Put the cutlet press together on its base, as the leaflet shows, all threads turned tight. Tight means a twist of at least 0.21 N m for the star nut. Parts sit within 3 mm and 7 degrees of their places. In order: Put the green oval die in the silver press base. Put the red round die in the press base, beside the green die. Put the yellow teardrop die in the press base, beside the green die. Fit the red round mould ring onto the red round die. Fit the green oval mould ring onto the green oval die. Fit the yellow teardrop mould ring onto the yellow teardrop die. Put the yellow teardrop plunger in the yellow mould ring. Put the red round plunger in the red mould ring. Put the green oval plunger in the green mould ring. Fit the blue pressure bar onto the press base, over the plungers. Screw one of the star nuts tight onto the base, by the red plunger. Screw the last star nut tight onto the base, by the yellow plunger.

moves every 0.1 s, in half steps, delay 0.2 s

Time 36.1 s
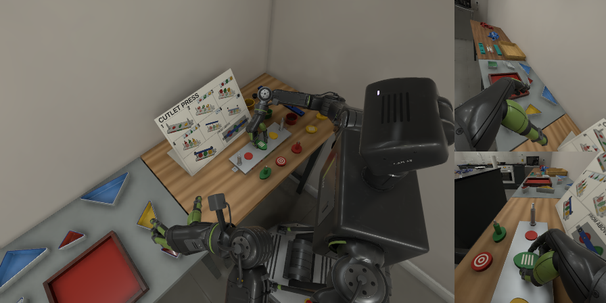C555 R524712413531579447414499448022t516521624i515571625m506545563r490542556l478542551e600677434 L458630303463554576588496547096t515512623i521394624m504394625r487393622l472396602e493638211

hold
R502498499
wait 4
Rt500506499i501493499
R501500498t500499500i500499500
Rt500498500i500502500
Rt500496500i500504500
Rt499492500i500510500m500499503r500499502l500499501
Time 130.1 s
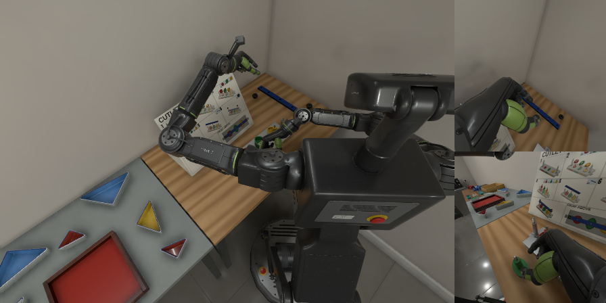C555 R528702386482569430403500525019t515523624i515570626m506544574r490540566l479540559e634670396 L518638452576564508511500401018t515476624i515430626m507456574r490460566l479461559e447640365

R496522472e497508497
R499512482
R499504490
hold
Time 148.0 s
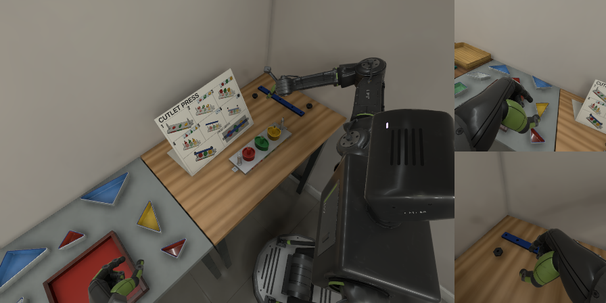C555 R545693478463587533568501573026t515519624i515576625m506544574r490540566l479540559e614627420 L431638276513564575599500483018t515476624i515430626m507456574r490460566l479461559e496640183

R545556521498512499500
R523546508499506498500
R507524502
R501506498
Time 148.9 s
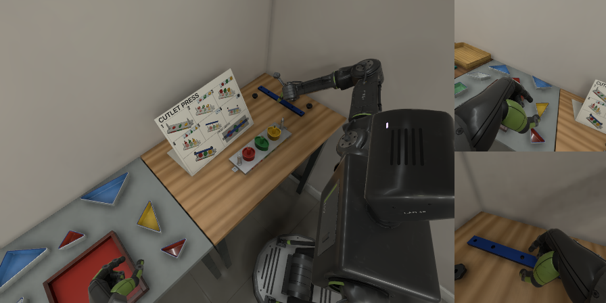C555 R560709487470588536577500564026t515519624i515576625m506544574r490540566l479540559e612629421 L431638276513564575599500483018t515476624i515430626m507456574r490460566l479461559e496640183

R501496496
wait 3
R500498500
R499500504
R500504506
R502504508
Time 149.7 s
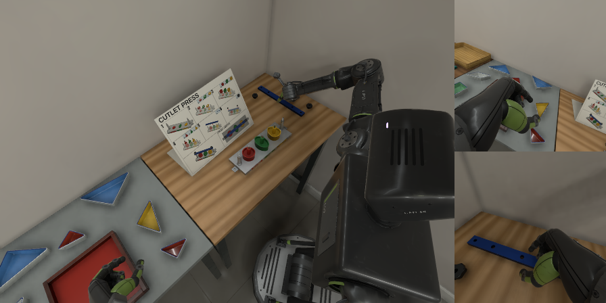C555 R560709486470588536577500564026t515519624i515576625m506544574r490540566l479540559e612629421 L431638276513564575599500483018t515476624i515430626m507456574r490460566l479461559e496640183

R502504508
R500504508
R500504506
R500504506
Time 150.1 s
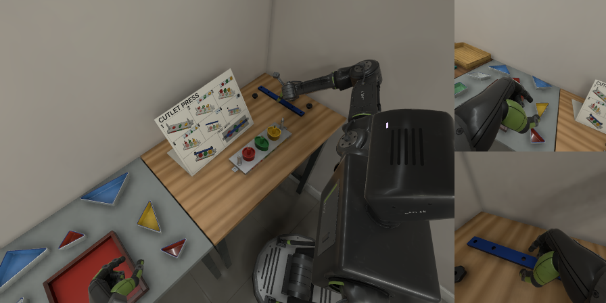C555 R560711489470588536577500564026t515519624i515576625m506544574r490540566l479540559e611630421 L431638276513564575599500483018t515476624i515430626m507456574r490460566l479461559e496640183

R500504508
R500504506
R499506502
R500508500
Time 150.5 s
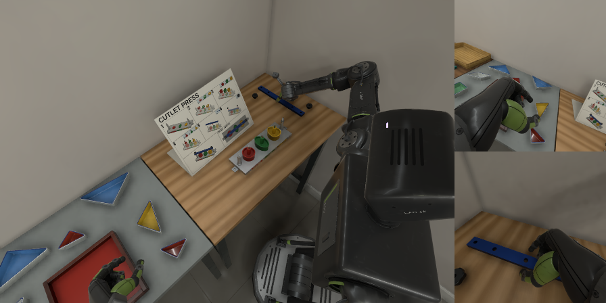C555 R559712490470588536577500564026t515519624i515576625m506544574r490540566l479540559e610632422 L431638276513564575599500483018t515476624i515430626m507456574r490460566l479461559e496640183

R500508500
R499508498
R501508498
R501508498
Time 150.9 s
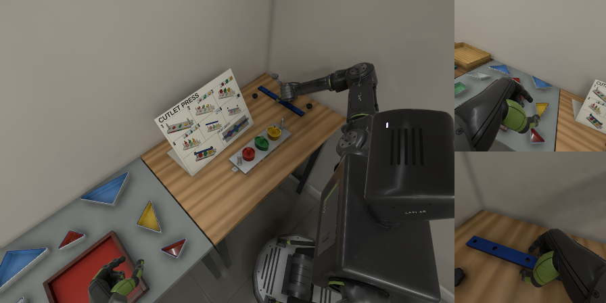C555 R559714491470588536577500564026t515519624i515576625m506544574r490540566l479540559e609634422 L431638276513564575599500483018t515476624i515430626m507456574r490460566l479461559e496640183

R501496498
hold
hold
hold
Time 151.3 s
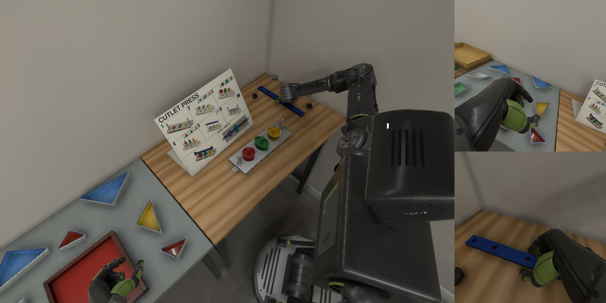C555 R559715491470588536577500564026t515519624i515575625m506544574r490540566l479540559e609634422 L431638276513564575599500483018t515476624i515430626m507456574r490460566l479461559e496640183

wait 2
Rt500505500i500495500
hold
Ri500495500
Rt500504500i500495500
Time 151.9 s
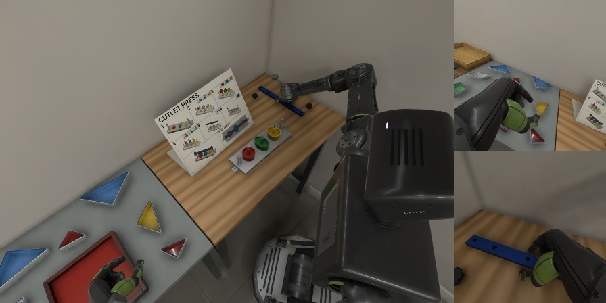C555 R559715491470588536577500564025t515519624i515575625m506544574r490540566l479540559e609634422 L431638276513564575599500483018t515476624i515430626m507456574r490460566l479461559e496640183

Ri500495500
Rt500503500i500494500
Rt500503500i500494500
Rt500504500i500499499
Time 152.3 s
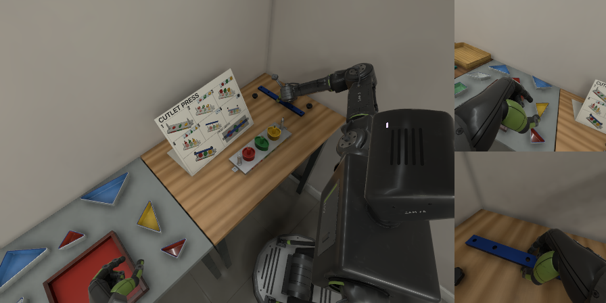C555 R559715491470588536577500564016t515525624i515568626m506543574r490540566l479540559e609634422 L431638276513564575599500483018t515476624i515430626m507456574r490460566l479461559e496640183

Rt500501500i500496499
Rt501509498i502488497m500500499r500500498l500500499
Rt502517495i503480494m500500497r500500497l500500497
Rt502522493i504476492
Rm500500497r500500497
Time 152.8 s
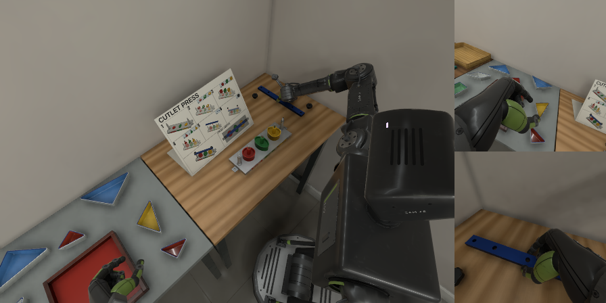C555 R559715491470588536577500564013t515527624i516565626m506544573r490540565l479540559e609634422 L431638276513564575599500483018t515476624i515430626m507456574r490460566l479461559e496640183

Rt502522493m500500497r500500497l501501498
Rm500500497l501501498
Rm500500497r500500497l501501498
Rm500500497l500500498
R501488498m500500497r500501497l500500498
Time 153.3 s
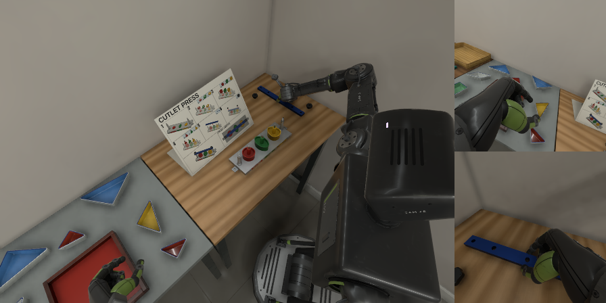C555 R559715491470588536577500564012t516527624i517564626m506544569r490540561l479540555e609634422 L431638276513564575599500483018t515476624i515430626m507456574r490460566l479461559e496640183

R501464498
R501434496500498500500m500500497r500501498l500501498
R499408490500494500500
R497396480502490499500t505522493m500501498r500501498
